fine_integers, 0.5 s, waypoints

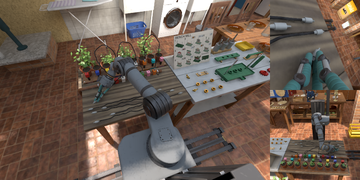R 546 303 19, -42 68 -60, -32 51 80, 11. Base. Head -17 54. Camera 9 147 790, 56 -17 -81, -29 -96 0
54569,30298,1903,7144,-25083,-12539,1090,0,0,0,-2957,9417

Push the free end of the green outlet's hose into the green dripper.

54621,27269,8614,10004,-26370,-10920,5,-1,-14,-3,-2953,9417
